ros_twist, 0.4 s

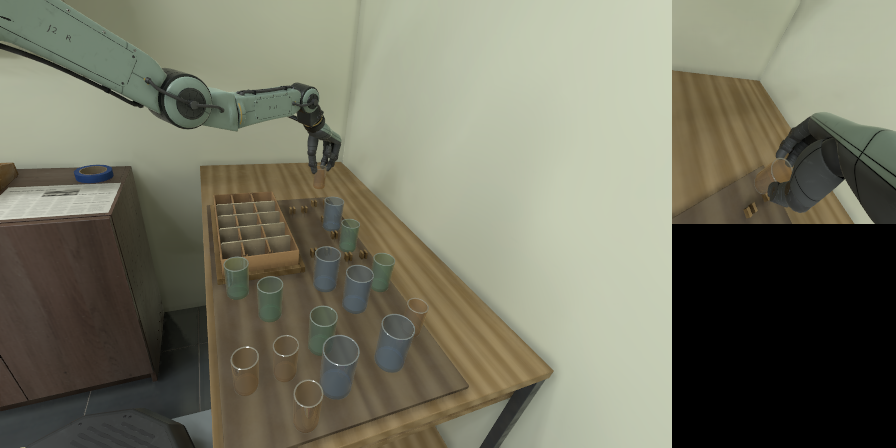R 832 -291 942, 0 0 -100, 94 -35 0, 35, tips 20 28 149, 31 82 150, 8 82 150, -13 51 67. Base. Camera -159 -619 1331, 84 21 -50, 30 -95 10

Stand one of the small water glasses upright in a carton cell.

twist: {linear: {x: -0.093, y: 0.086, z: 0.020}, angular: {x: -0.01, y: 0.00, z: -0.21}}
gripper: {position: 0.021}
thumb: {thumb_x: 0.000, thumb_y: 0.000, thumb_z: 0.000}
index: {index_x: 0.000, index_y: 0.000, index_z: 0.000}
middle: {middle_x: 0.000, middle_y: 0.000, middle_z: 0.000}
ring: {ring_x: 0.000, ring_y: 0.000, ring_z: 0.000}
cmd_vel: {linear: {x: 0.000, y: 0.000}, angular: {z: 0.000}}
